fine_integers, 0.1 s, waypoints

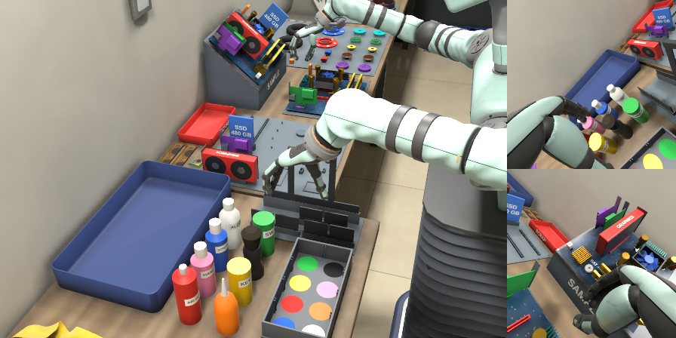R 641 -402 117, 7 24 -97, 95 29 14, 20, tips 13 23 104, 18 55 105, 4 55 105. L 425 406 234, -6 0 -100, -100 -1 6, 81, tips 13 10 103, 18 -89 104, 3 -90 105. Base. Camera 216 1151 841, 30 -76 -58, -94 -34 -4
64077,-40200,11737,-17886,-24516,-3647,1969,1304,2298,10442,1754,5544,10514,383,5510,10502,42452,40623,23404,21970,-21853,-648,8060,1270,1031,10332,1783,-8903,10426,340,-8952,10525,0,0,0

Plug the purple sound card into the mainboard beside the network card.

65495,-27591,12078,-13550,-29391,-3247,1992,1333,2296,10444,1757,5535,10515,379,5531,10510,42520,40684,23308,21971,-21868,-531,8060,1269,1031,10332,1784,-8902,10426,340,-8952,10525,1,1,3
